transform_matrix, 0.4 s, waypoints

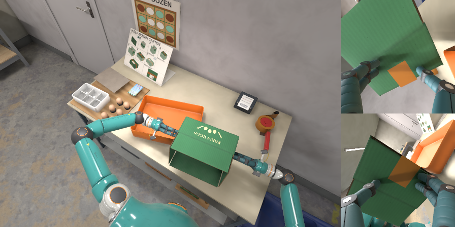R 487 -150 243, 0 100 -1, 50 -1 -87, 77, tips 0 -47 144, 12 49 146, -12 45 146. L 487 147 240, 0 -100 1, 51 -1 -86, 79, tips 0 48 144, 12 -46 145, -12 -50 145. Base. Camera 44 -26 1117, 51 24 -83, 42 -91 -1
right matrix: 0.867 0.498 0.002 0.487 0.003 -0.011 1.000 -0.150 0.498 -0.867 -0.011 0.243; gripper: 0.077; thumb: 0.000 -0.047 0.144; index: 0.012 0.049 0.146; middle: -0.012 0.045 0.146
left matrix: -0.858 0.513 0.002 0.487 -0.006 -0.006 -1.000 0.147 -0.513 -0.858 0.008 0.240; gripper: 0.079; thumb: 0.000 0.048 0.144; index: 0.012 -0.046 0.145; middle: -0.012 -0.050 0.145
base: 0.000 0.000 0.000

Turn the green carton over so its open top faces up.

right matrix: 0.994 0.087 -0.069 0.504 0.070 -0.008 0.997 -0.184 0.086 -0.996 -0.014 0.203; gripper: 0.062; thumb: 0.000 -0.044 0.145; index: 0.012 0.044 0.146; middle: -0.012 0.044 0.146
left matrix: -0.993 0.089 0.078 0.487 -0.078 0.000 -0.997 0.085 -0.088 -0.996 0.007 0.202; gripper: 0.064; thumb: 0.000 0.045 0.145; index: 0.012 -0.045 0.146; middle: -0.012 -0.044 0.147
